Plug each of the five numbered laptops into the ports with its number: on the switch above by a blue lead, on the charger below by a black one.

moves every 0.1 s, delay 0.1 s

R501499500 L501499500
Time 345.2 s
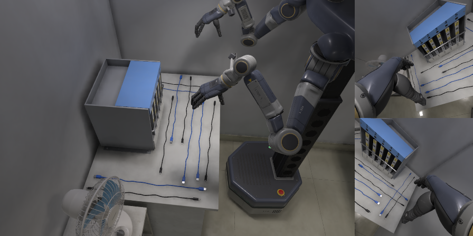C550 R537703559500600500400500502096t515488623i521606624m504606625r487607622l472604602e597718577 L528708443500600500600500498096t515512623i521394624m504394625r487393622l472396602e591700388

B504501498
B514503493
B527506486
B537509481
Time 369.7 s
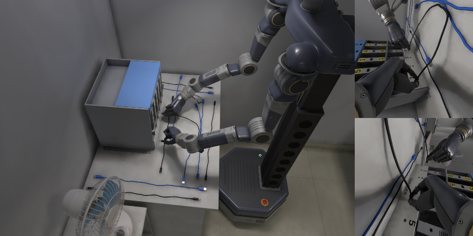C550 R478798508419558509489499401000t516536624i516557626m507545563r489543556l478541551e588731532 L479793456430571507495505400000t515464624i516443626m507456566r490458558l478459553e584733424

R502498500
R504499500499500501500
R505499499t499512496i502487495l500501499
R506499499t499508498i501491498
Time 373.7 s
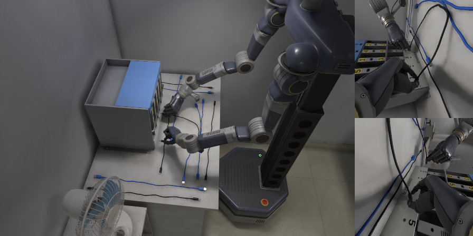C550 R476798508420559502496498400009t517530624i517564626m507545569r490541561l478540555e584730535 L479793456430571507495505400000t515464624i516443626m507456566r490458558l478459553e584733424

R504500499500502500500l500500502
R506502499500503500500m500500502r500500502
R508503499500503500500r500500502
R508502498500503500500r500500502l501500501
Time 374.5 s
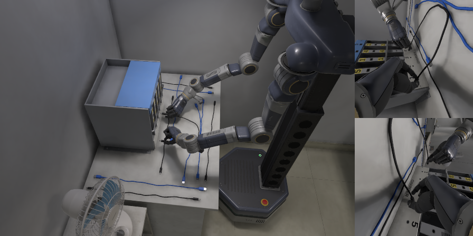C550 R480800507420560508488498401009t515530624i516564626m507544574r490541565l479540559e590731533 L479793456430572507495505400000t515464624i516443626m507456566r490458558l478459553e584733424

hold
hold
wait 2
R501498501
hold
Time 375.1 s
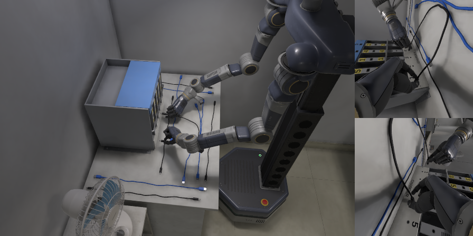C550 R481800507420560509488498401009t515530624i516564626m507544574r490540566l478539560e590731533 L479793456430572507495505400000t515464624i516443626m507456566r490458558l478459553e584733424

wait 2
Rt499505500i500493500
hold
Ri501493499
Rt500504500i501493499
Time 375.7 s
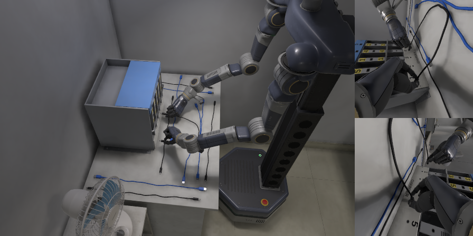C550 R481800507420560509488498401003t515533624i516559626m507544574r490540566l478539560e590732533 L479793456430572507495505400000t515464624i516443626m507456566r490458558l478459553e584733424

Rt501504500i501494500
Rt500504500i500499500
Rt501505498i501495497l501500499
Rt501510496i502489495m500499497r500500497l501501498
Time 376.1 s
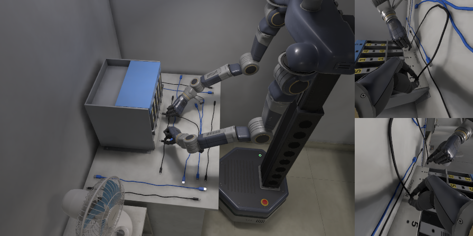C550 R481800507420560508488498401000t515536625i516555627m507544574r490540566l478539560e590732533 L479793456430571507495505400000t515464624i516443626m507456566r490458558l478459553e584733424

Rt501513495i502487494m500500497l501501497
Rt501510497i502490497m500500497r500500497
R501498500m500500497r500500497l501500498
R498497501m500500497l500500498
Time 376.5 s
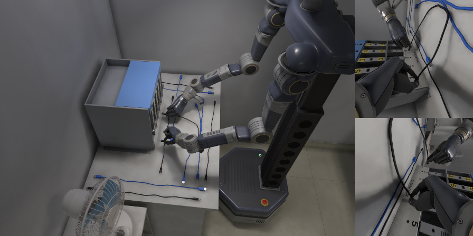C550 R481800508420560509488498401000t515537624i516554625m507544571r490540563l479540557e590732533 L479793456430572507495505400000t515464624i516443626m507456566r490458558l478459553e584733424

R496496501i501490497m500500497r500500497l500500498
R495495501t501511497i501489496m500500497l500500498
R493495502t500513496i501488495m500500497r500501497l500501498
R491496503t501515495i502486494m500500497l500501498
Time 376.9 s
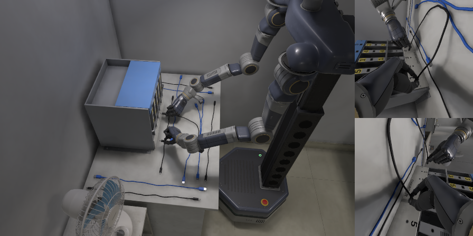C550 R480799507420560508488498401000t516537624i517554626m507544567r490540560l479540555e590731533 L480793456430571507495505400000t515464624i516443626m507456566r490458558l478459553e584733424

R490496504t500517495i502485494m500500497r500501498l500501498
R488495504t500518494i502483493m500501498r500501498l500501498
R488495504t500520493i502481492m500501498
Rt500517494i502484493r500501499
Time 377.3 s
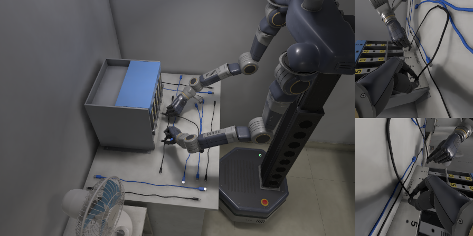C550 R480799507421561508489498401000t517537625i517553626m507545564r490541557l478541552e588731533 L480793456430571507495505400000t515464624i516443626m507456566r490458558l478459553e583733424

Rt499511496i501490496m500500501
Rt499509497i501492497m500499502r500501501l501500501
Ri501493498m500499504r500500503l501499502
hold
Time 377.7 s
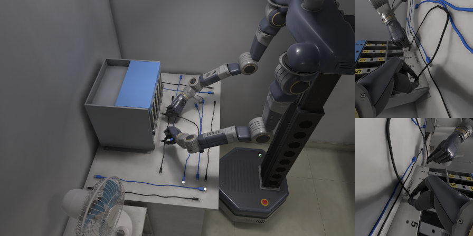C550 R480799507421561508489498401000t517536625i517553625m507545564r490542556l478541551e588731533 L480793456430571507495505400000t515464624i516443626m507456566r490458558l478459553e583733424

Rt498509497m500500503r500499503l500499503
hold
hold
R492493503
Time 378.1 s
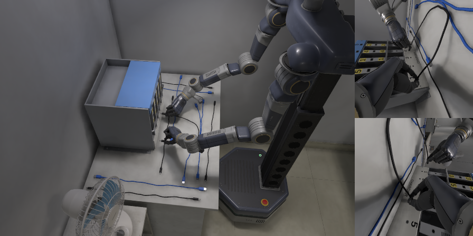C550 R480799507421561508489498401000t517536625i517553626m507544568r490541560l478540555e588731533 L480793456430571507495505400000t515464624i516443626m507456566r490458558l478459553e583733424

R494492503
R493493503
R491494503
R489494504m500500501r500500501
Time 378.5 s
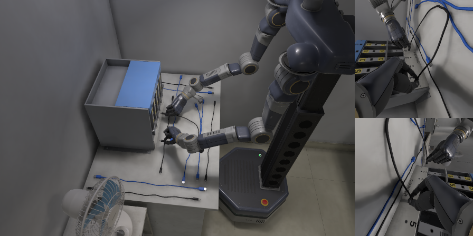C550 R480799507421561508489498401000t517536625i517553626m507544568r490541561l478540555e589731533 L479793456430571507495505400000t515464624i516443626m507456566r490458558l478459553e583733424

R487494505
hold
R491497505
R491495505
